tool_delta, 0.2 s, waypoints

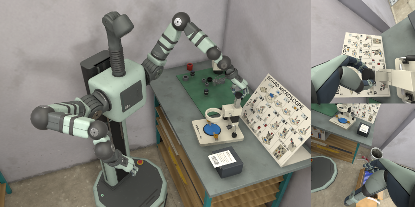R -169 955 753, -32 88 36, 93 35 -3, 81, tips 13 -10 103, 18 89 104, 3 90 105, -11 90 102. L 396 953 1201, 9 98 18, -86 -2 51, 27, tips 13 -19 104, 19 -59 105, 5 -58 105, -8 -37 47. Base. Camera 1209, -2 64 77, 100 4 0

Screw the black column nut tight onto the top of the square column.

R500500500t500500500i500500500m500500500r500500500 L500500501498502494499t500501500i500500500r500500500 B500500500
